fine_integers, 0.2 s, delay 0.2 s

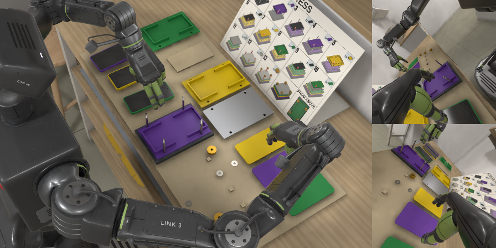R 576 -247 90, 9 0 -100, 2 100 0, 82, tips 15 -1 125, 24 95 126, 6 96 125, -10 40 66, -22 39 59. L 363 99 120, 11 -1 -99, -2 100 -1, 94, tips 15 8 124, 24 -101 125, 7 -101 126, -10 -40 66, -21 -39 59. Base. Camera 3 -709 1191, 30 50 -81, 85 -52 0
57626,-24656,8996,263,30503,8,8179,1502,-123,12484,2366,9522,12558,638,9589,12536,-995,3990,6646,-2167,3866,5934,36348,9906,11992,-377,30357,-161,9371,1466,764,12420,2358,-10115,12542,654,-10099,12557,-997,-4015,6611,-2122,-3882,5917,0,0,0

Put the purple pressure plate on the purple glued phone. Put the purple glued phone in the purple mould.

58920,-25018,6936,-21,30352,-24,8199,1513,-154,12480,2363,9574,12583,612,9498,12536,-1000,3996,6664,-2150,3863,5927,37275,19296,10294,-500,30680,-51,9374,1458,782,12444,2353,-10122,12539,651,-10120,12556,-1006,-4033,6602,-2106,-3871,5964,8,-6,-1
